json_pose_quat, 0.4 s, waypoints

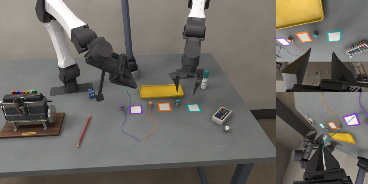R 317 -43 154, 4 84 -53, -55 -43 -72, 5. L 297 181 82, 36 -21 -91, 53 85 1, 66. Camera 1022 -174 656, -79 16 -59, 21 98 -1
{"right": {"position": [0.317, -0.043, 0.154], "rotation": [0.467, -0.837, 0.259, 0.121], "gripper": 0.005}, "left": {"position": [0.297, 0.181, 0.082], "rotation": [0.206, 0.268, 0.940, -0.055], "gripper": 0.066}}

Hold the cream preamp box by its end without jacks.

{"right": {"rotation": [0.468, -0.836, 0.259, 0.121], "gripper": 0.003}, "left": {"position": [0.404, 0.296, 0.065], "rotation": [0.167, 0.443, 0.876, -0.087]}}
